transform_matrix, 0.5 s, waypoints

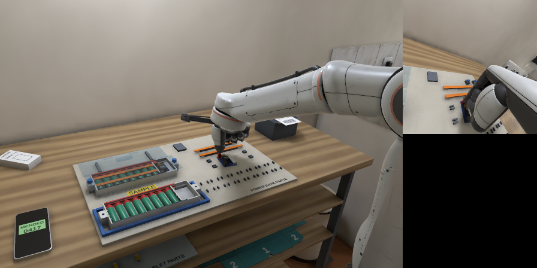R 625 90 868, 26 -6 -96, 88 -41 26, 0, tips 30 63 114, 25 67 177, 9 62 105, -14 57 94, -32 56 85. Base. Camera -213 385 1360, 86 -23 -45, -24 -97 4
matrix: 0.406 0.876 0.259 0.625 0.912 -0.406 -0.057 0.090 0.055 0.260 -0.964 0.868; gripper: 0.000; thumb: 0.030 0.063 0.114; index: 0.025 0.067 0.177; middle: 0.009 0.062 0.105; ring: -0.014 0.057 0.094; little: -0.032 0.056 0.085
base: 0.000 0.000 0.000

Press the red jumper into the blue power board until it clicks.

matrix: 0.406 0.876 0.259 0.624 0.912 -0.406 -0.058 0.091 0.055 0.260 -0.964 0.855; index: 0.025 0.068 0.177; middle: 0.009 0.062 0.106
